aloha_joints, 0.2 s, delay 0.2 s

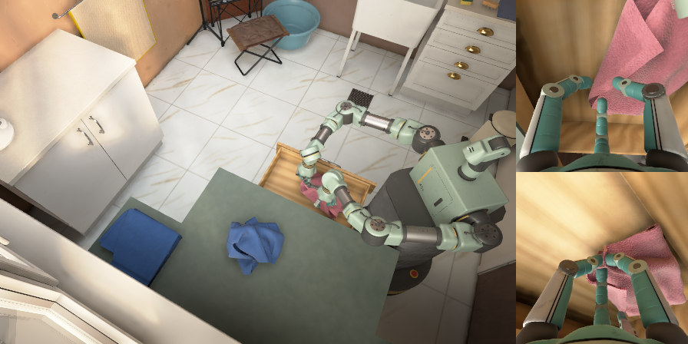R joints 73 51 -83 95 -133 101 40, 505 -313 728, 0 1 -100, -89 45 0, 5, tips 0 -6 146, 9 8 147, -12 7 144. L joints 85 -12 -101 70 -120 95 -41, 458 -159 749, 0 0 -100, -9 -100 0, 35, tips 0 26 147, 23 -13 147, -22 -13 147. Torso joints 249. Base. Camera 906 403 2183, -10 -48 -87, -98 21 0
[1.491, -0.216, -1.758, 1.218, -2.089, 1.655, -0.712, 0.25, 0.000, 0.026, 0.147, 0.023, -0.013, 0.147, -0.022, -0.013, 0.147, 1.268, 0.893, -1.454, 1.661, -2.315, 1.762, 0.692, 0.04, 0.000, -0.006, 0.146, 0.009, 0.008, 0.147, -0.012, 0.007, 0.144, 0.249, 0.000, 0.000, 0.000]

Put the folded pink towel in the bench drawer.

[1.491, -0.216, -1.758, 1.218, -2.089, 1.655, -0.713, 0.25, 0.000, 0.026, 0.146, 0.022, -0.013, 0.146, -0.022, -0.013, 0.147, 1.229, 0.874, -1.453, 1.617, -2.324, 1.715, 0.692, 0.22, 0.000, 0.022, 0.125, -0.027, -0.015, 0.114, 0.016, -0.009, 0.122, 0.249, 0.000, 0.000, 0.000]
